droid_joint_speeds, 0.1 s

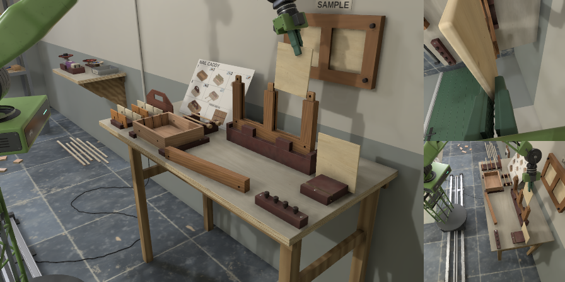R joints -3 46 77 -31 51 -94, 1044 -47 394, 19 -40 -90, 90 44 0, 5. Torso joints 816. Base. Camera 512 -1160 609, 18 90 -39, 98 -21 -3

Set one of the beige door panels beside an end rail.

[-0.01, 0.00, 0.06, -0.14, -0.08, 0.14, 1.00, 0.000, 0.000, 0.000, 0.00]
